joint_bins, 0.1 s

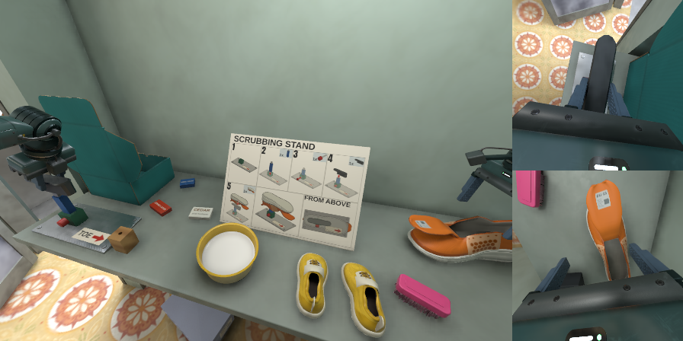R joints 92 76 -80 78 88 -102 -82, 436 -538 169, 0 0 -100, 99 -12 0, 110. L joints 112 57 -118 62 -105 80 -100, 556 591 175, 15 49 -86, 96 -28 1, 36. Torso joints 331. Base. Head 0 32. Camera 120 1 481, 85 0 -52, 0 -100 0

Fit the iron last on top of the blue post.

128 128 128 128 128 128 128 255 126 126 129 123 131 128 125 47 128 128 128 128 128 128
